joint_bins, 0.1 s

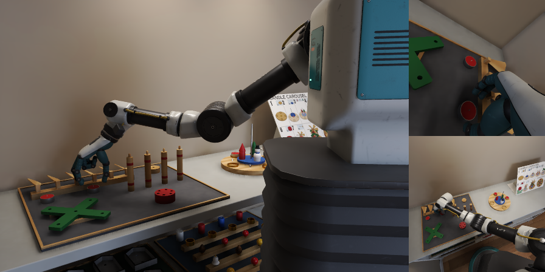R joints 47 14 52 28 -66 -31, 657 -320 867, 0 0 -100, 94 34 0, 52, tips 15 14 125, 24 80 126, 6 80 125, -10 40 66, -21 40 59. Torso joints 377. Base. Camera 228 627 1205, 8 -98 -20, -100 -8 0

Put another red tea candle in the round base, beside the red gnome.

128 127 122 129 133 125 138 128 128 128 128 128 128 128 128 128 128 128 128 128 128 128 128 128 128 128
